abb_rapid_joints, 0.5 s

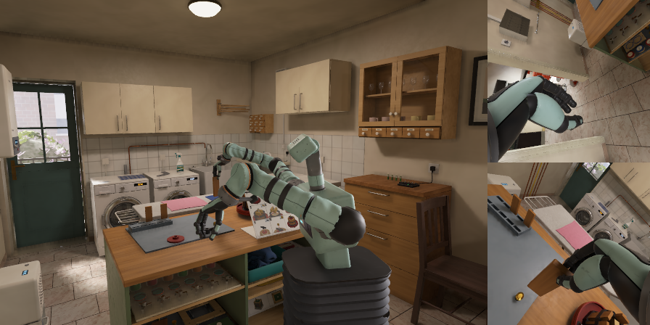R joints 83 106 -53 90 110 -105 96, 491 -552 1168, 10 7 -99, 58 -82 0, 7, tips 13 31 104, 17 50 105, 3 50 105. L joints 81 100 -43 107 119 -85 19, 509 382 1166, 20 29 -94, -84 54 -1, 15, tips 13 -26 105, 17 -54 105, 4 -53 105. Torso joints 218. Base. Camera 466 1190 1474, -8 -99 -12, -100 8 -1
T_ROB_R: MoveAbsJ [83.2,105.6,-52.8,90.1,110.1,-104.8,96.4], vmax, fine, tool0;
T_ROB_R: g_MoveTo 7.3;
T_ROB_R: Set_thumb [12.6,30.5,104.4];
T_ROB_R: Set_index [17.1,50.4,104.9];
T_ROB_R: Set_middle [3.3,50.4,105.2];
T_ROB_L: MoveAbsJ [80.9,100.4,-43.0,107.2,119.1,-84.8,18.7], vmax, fine, tool0;
T_ROB_L: g_MoveTo 15.0;
T_ROB_L: Set_thumb [13.0,-25.7,104.6];
T_ROB_L: Set_index [17.4,-53.6,105.3];
T_ROB_L: Set_middle [3.6,-53.0,104.8];
Set_torso [218.0];
Set_base [0.0,0.0,0.0];

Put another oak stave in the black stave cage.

T_ROB_R: MoveAbsJ [83.6,104.5,-52.7,89.8,109.8,-105.8,97.1], vmax, fine, tool0;
T_ROB_R: g_MoveTo 0.0;
T_ROB_R: Set_thumb [13.8,42.9,100.0];
T_ROB_R: Set_index [16.9,42.7,102.2];
T_ROB_R: Set_middle [3.9,46.4,103.3];
T_ROB_L: MoveAbsJ [80.5,99.9,-43.2,106.1,118.8,-84.4,17.7], vmax, fine, tool0;
T_ROB_L: g_MoveTo 14.9;
T_ROB_L: Set_thumb [13.1,-25.0,103.8];
T_ROB_L: Set_middle [3.6,-52.8,104.8];
Set_base [-89.6,-48.4,-13.6];
